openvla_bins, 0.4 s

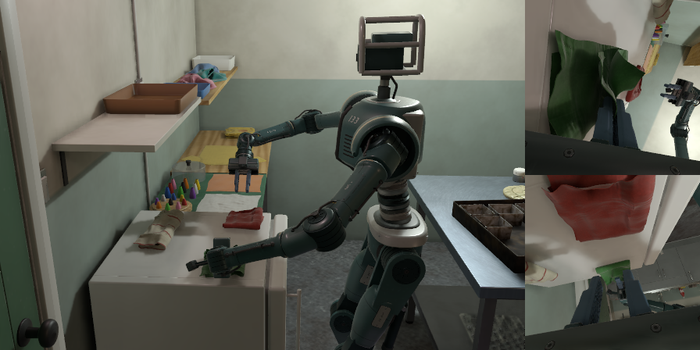R -75 50 1878, -5 85 -52, 100 2 -6, 28. L -117 244 1554, -2 10 99, -2 -99 10, 2. Base. Camera 773, 0 -95 -32

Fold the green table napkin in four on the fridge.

128 128 128 128 128 128 65 128 127 126 131 128 128 9 128 128 128
